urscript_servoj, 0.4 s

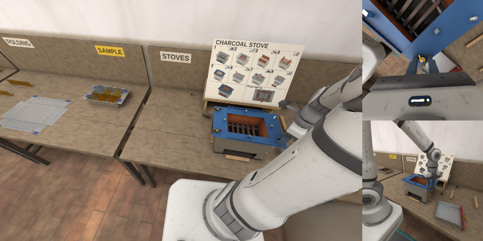R joints 42 4 128 1 48 90, 333 -240 173, 0 1 -100, 74 -67 -1, 26. Torso joints 469. Base. Camera -1 158 674, 62 6 -78, 10 -100 0
servoj([0.7267, 0.0652, 2.2378, 0.0110, 0.8440, 1.5682])
rq_move(195)
set_torso([0.469])
set_base([0.000, 0.000, 0.0000])

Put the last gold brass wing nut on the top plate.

servoj([0.6689, 0.0052, 2.1860, 0.0060, 0.9603, 1.5863])
rq_move(185)
